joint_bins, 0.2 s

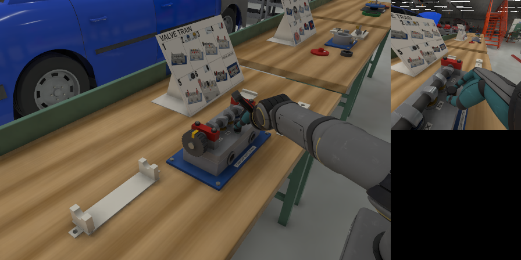R joints -74 57 -90 122 47 22 72, 520 -97 958, 64 -1 -77, -2 -100 0, 7, tips 13 26 104, 13 54 105, 6 38 53. Torso joints 505. Base. Camera 228 527 1388, 48 -68 -56, -80 -59 3

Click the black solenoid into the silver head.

128 129 130 129 129 126 129 0 128 128 128 128 128 128 128 128 128 128 128 128 128
